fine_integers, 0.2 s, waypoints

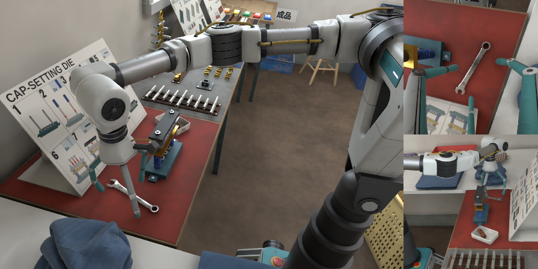R 570 128 24, -5 -13 -99, 33 93 -14, 114, tips 0 -41 197, 64 39 197, -62 38 198. Base. Camera 314 574 597, 15 -79 -60, -96 -25 9
56953,12776,2443,-5270,-30650,2187,11370,0,-4149,19712,6448,3898,19729,-6229,3789,19763,0,0,0

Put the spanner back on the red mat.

55360,12724,9692,-4756,-30877,1443,8839,0,-4224,19690,4248,2498,19729,-4029,2389,19763,35,14,1
